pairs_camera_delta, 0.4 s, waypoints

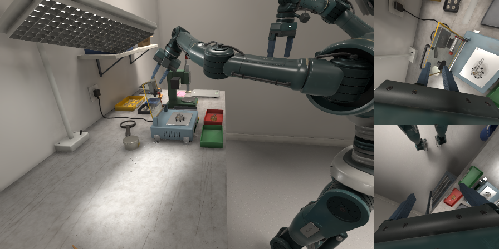R 376 -282 797, 3 90 44, -81 28 -51, 110. L -136 -208 883, -53 72 45, 85 48 23, 29. Camera 476, -3 -90 -44

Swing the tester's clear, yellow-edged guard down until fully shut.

R: position x=+0 y=+0 z=+0 | L: position x=-28 y=+7 z=+10 rotation rx=-4.3 ry=+4.4 rz=+4.4
